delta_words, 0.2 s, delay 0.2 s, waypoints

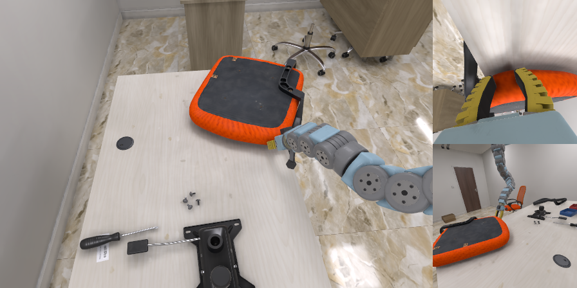R 221 813 650, -16 82 55, -96 0 -27, 40. Base. Camera 854, -1 78 63, 100 2 0

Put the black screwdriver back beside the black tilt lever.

R left 2 up 5 away 10 tipaway 0 close 1 B500500500
